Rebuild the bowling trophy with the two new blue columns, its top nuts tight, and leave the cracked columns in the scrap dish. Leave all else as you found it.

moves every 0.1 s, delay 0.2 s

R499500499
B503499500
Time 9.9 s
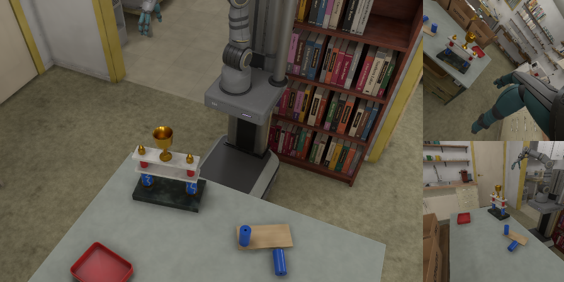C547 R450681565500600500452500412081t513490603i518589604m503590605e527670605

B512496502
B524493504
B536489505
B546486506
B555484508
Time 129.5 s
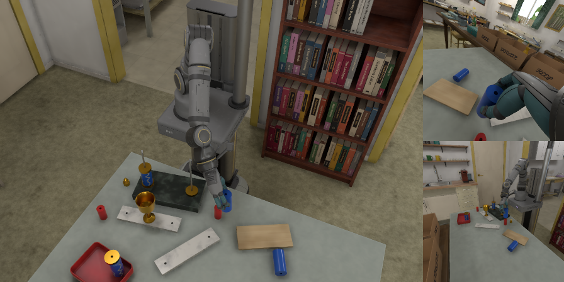C547 R512748428541591498497499400028t513516604i517557605m503558605e492667520

R466458534501488501500
R466458534500488501500
R466458534500488501500
R466459534501489500500
R469464530501490501500
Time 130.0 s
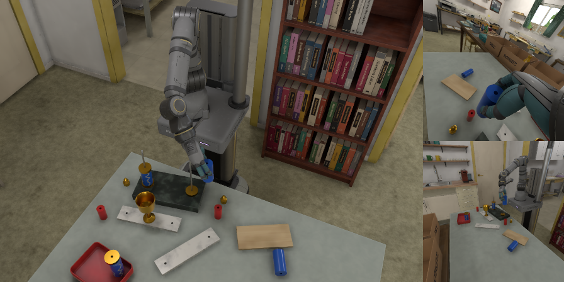C547 R498729443540591505514499401028t513517604i518557605m503558605e482661538

R473472526501491501500
R480487519501493500500
R486501514501495500500
R492512507
R495516503
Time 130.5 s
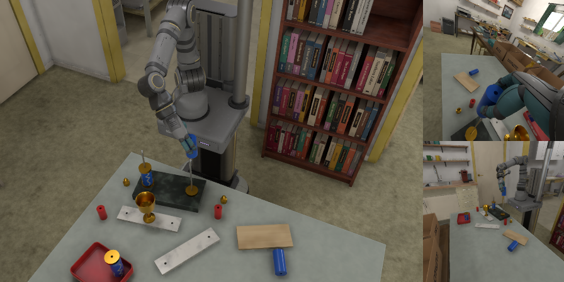C547 R486717455539592511527500404028t513517604i518557605m503558605e477660549

R498512501
R499506500
hold
hold
hold
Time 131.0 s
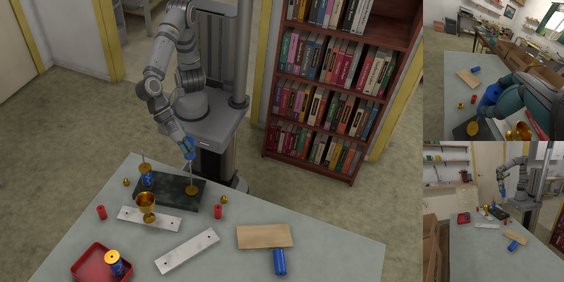C547 R485722457538592512528500404028t513517604i518557605m503558605e477660549

hold
R499500499
hold
hold
R499500499
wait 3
R500502500499500501500
R501505499498500502500
R501507499t502514497m500493498
R500507499
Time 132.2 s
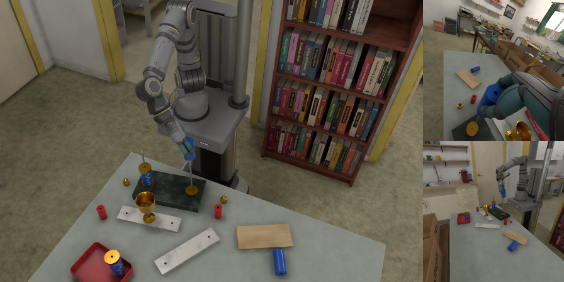C547 R485722457538592511528500404028t513517604i518557605m503558605e477660548

R499507500
R499506500
R499504500
hold
hold
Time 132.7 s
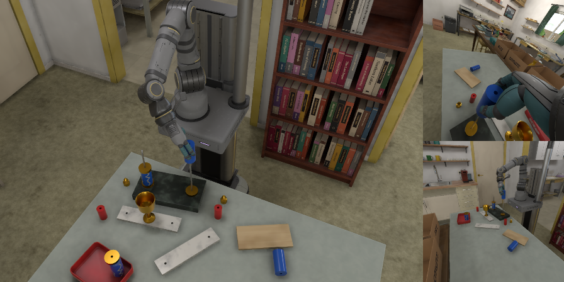C547 R485726456537593510528499404028t514517604i518557605m503558605e477660548

hold
R499502499
R499505499
R499511499
R499517500
R499524500
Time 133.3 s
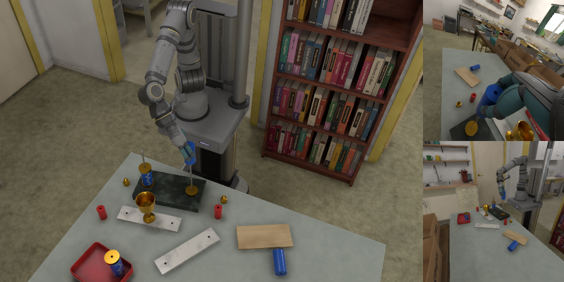C547 R485727456537593510528499404028t514517604i518557605m503558605e477660547

R499530500
R499535500
R500539500
R500541500499500501500t500514497
R499542500
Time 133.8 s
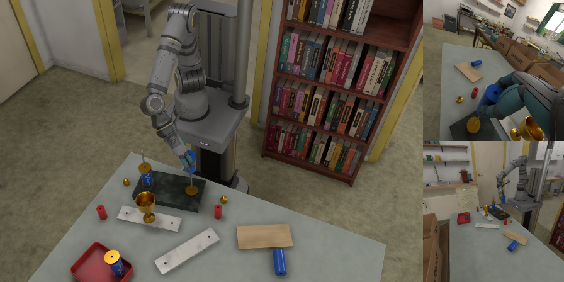C547 R485739456537592510528499404028t514517604i518557605m503558605e479660542

R499541500e512507468
R499541500500500500500e512509465
R500538499e511511466
R499535500
R499526500
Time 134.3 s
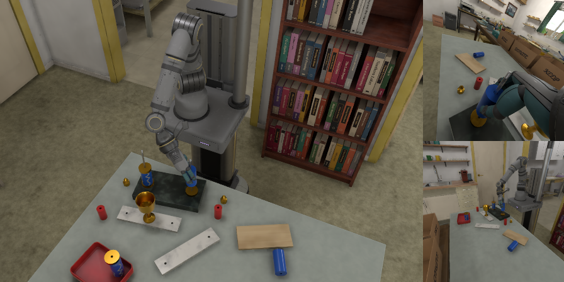C547 R485758456536593510529499404028t514517604i518557605m503558605e483663529

R499518500
R499509500
hold
hold
hold
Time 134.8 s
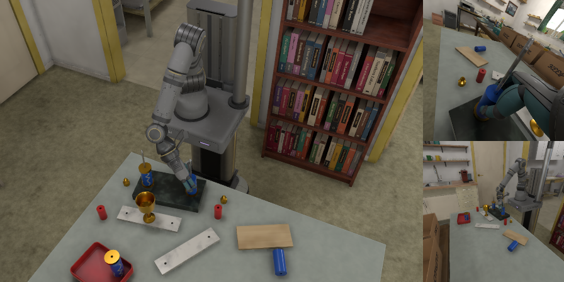C547 R485767456536593509529499404028t514516604i518557605m503557605e485666520

Rt499507499i500496499m500497499
R500501500t501500500i500499500m500499500
R500500500t500499500i500501500m500501500
R500498500t500499500i500502500m500502500
R499490500t500499500i500503500m500503500
R499479500t500498500i500503500m500503500
R499462500t499492500i500510500m500510500
R500448500t499488500i500515500m500514500
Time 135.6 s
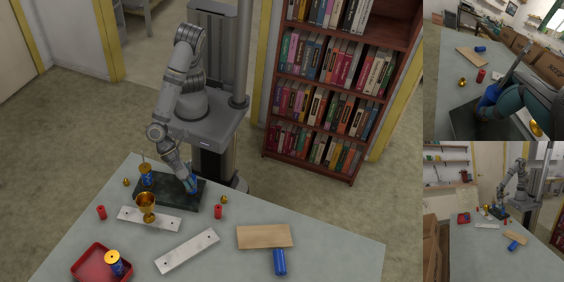C547 R485766456536593509528499404033t514514604i518559605m503560605e485666520

R499438500t499491500
R499436500t499496500
R498440500
R496449501501501499500
R488463503501504499500
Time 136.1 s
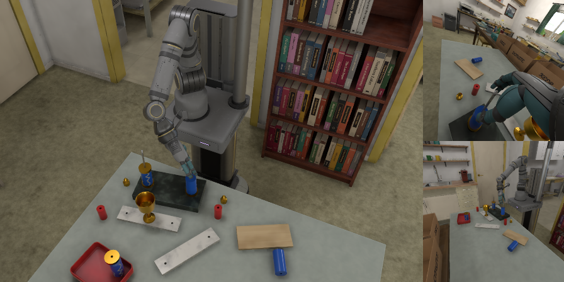C547 R485742456536593509529498404058t513504605i518574606m503574605e480661538

R476476506501508498500
R461483509500514497500
R449486513500519496500
R441486515501521495500
R439487516501522495500
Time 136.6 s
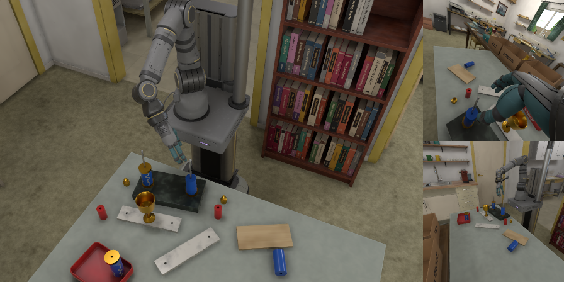C547 R476728458539592505517498402058t513504605i518574605m503574605e476660549

R441490515501521496500e496502511
R447497514501520496500
R458510511501516497500
R469524507501512498500
R483536503
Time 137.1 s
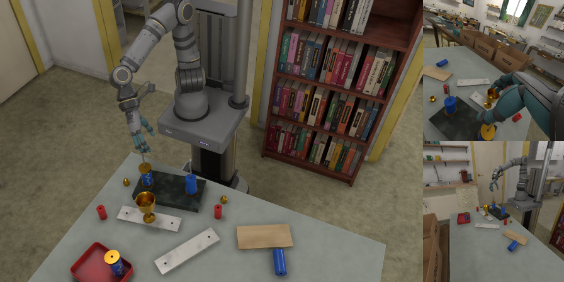C547 R451724465545589493485499401058t513504605i518574605m503574605e474661556

R492542501500503500500
R497544500
R499545500
R500545500
R500545500
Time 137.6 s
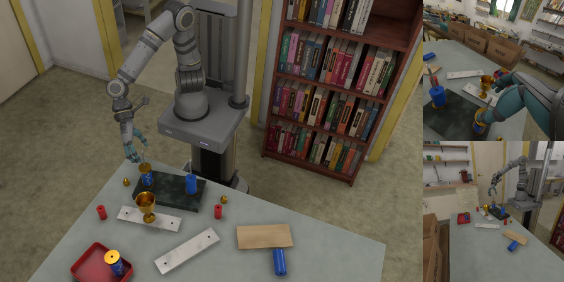C547 R445740466546588489477500403058t513504605i518575605m503574605e475660546

R499545500
R499543500
R499537499
R500528499
R500516500
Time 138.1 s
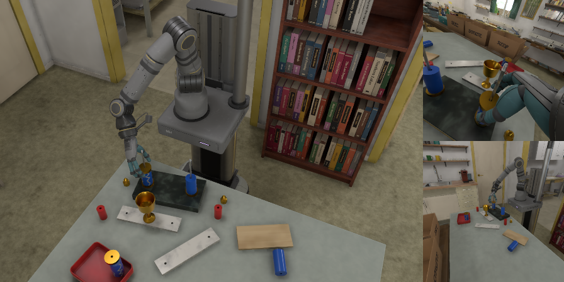C547 R445760466546588489477500403058t513504605i518575605m503574605e477665525

hold
hold
hold
Rt500502500i500498500m501497500
Rt500505500i500495500m501495500
hold
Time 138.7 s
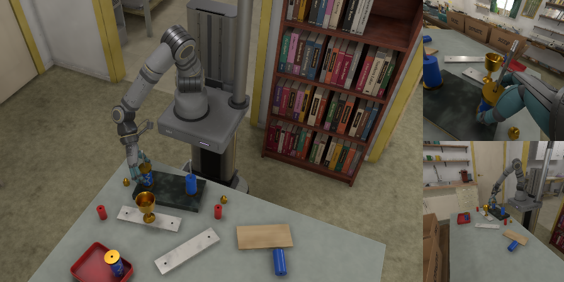C547 R445765466546588489477500403058t513504605i518574605m503574605e476668517

Rt500504500i500495500m500495500
Rt500504500i500495500m500495500
Rt500504500i500495500m500495500
Rt500504500i500495500m500495500
Rt500504500i500495500m500495500
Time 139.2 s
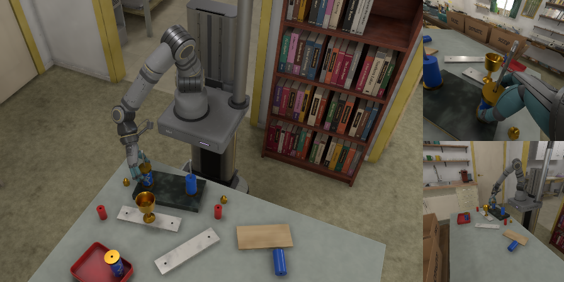C547 R445765466546588489477500403045t513510605i518567605m504567605e476668517

Rt500504500i500495500m500495500
Rt500504500i500494500m500495500
Rt500505500i500494500m500495500
Rt500505500i500494500m500497500
Rt500499500i500494500m500500499
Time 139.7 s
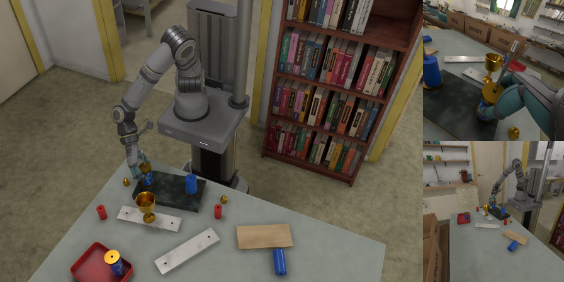C547 R445765466546588489477500403032t513515605i518559606m504560606e476668517

Rt500504499i499497499m500498499
Rt500510498i499495498m500496499
Rt501516497i499492498m500494499
R500499500t501511498i500495498m500496499
R499491500
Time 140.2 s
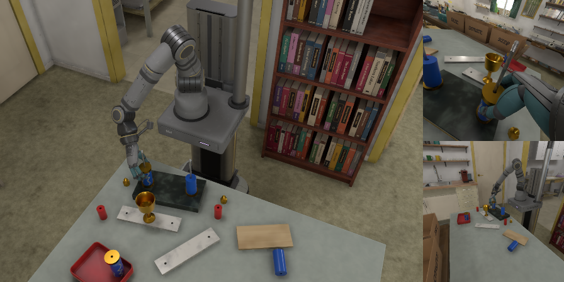C547 R445765466546588489477500403029t513516604i518557605m504559605e476668517

R499481500i500494498
R499469500
R500461500
R499456500t500511498m500495498
R499455500t501512498i499492498
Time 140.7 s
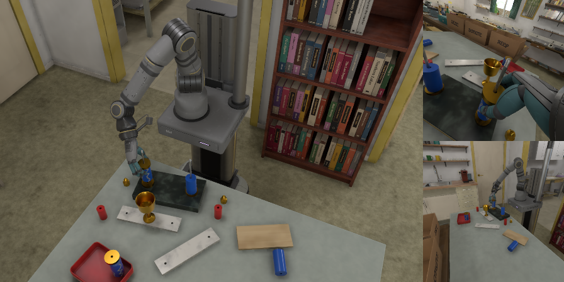C547 R445758466546588489477500403029t513517604i518557605m504559605e477665523

R499455500t501513497m500494498
R500456500
R499455500
R499456500i500492498e493501536
R499455500e495502530
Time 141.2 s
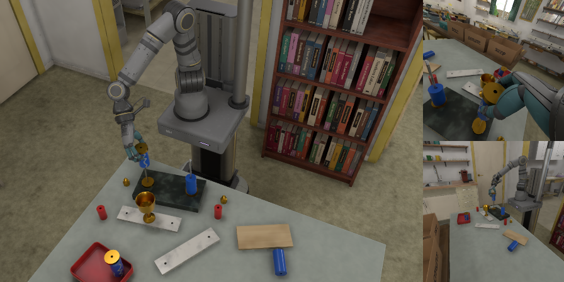C547 R445739466546588489477500403028t513517604i518557605m503559605e476661544

R500456499e497502523
R498456496500501500500e500502514
R496458492500502500500e501501505
R492469484500504500500
R489483476501506500500
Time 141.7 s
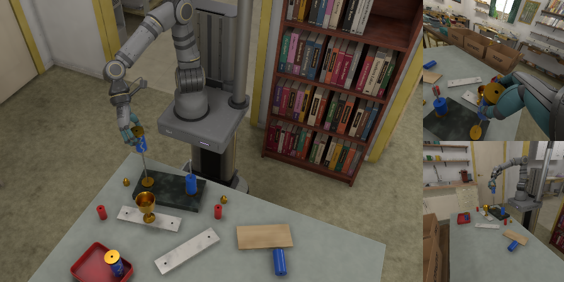C547 R445719466545588488476500403028t513517604i518556605m503559605e474661557

R484503465501508500500
R480518457500509500500
R477530453500510501500
R476535451500511501500
R475537450500511501500
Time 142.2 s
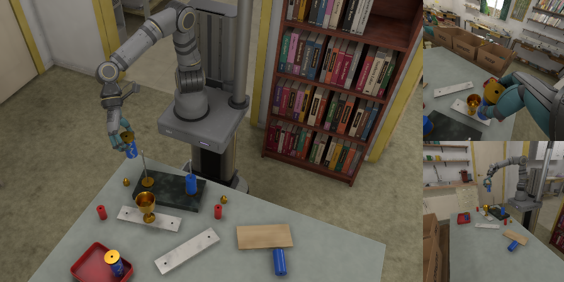C547 R439716452544589485466501406028t513517604i518556605m503559605e476661544

R475537450500511501500
R476537450500511501500
R476537451499511501500
R476537450499511501500
R475537451499511501500
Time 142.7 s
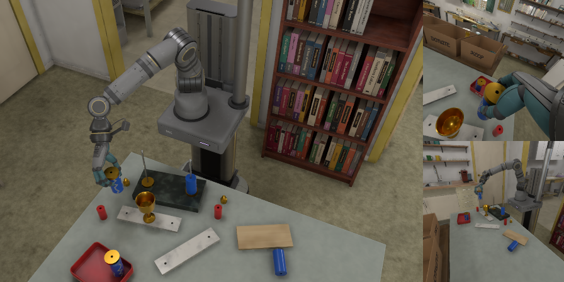C547 R428732430540589479452501412028t513517604i518556605m503559605e477669516

R476536450500512501500e488544459
R475536451500512501500e486548462
R477538452500511501500e484552466
R478539457499510501500e481553473
R484544468499508501500
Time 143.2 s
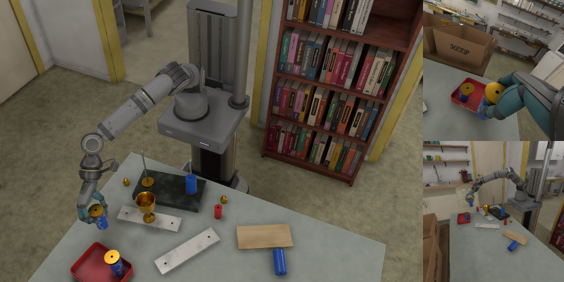C547 R418748408535590474438501422028t513517604i518556605m503559605e472687496

R489546480
R495543491
R497536497
R499527500
R499519501
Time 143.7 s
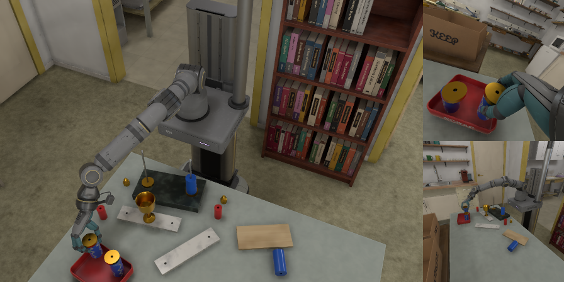C547 R412767397532590471432501427028t513517604i518556605m503559605e464706488

R499511501
hold
hold
Rt500513497
hold
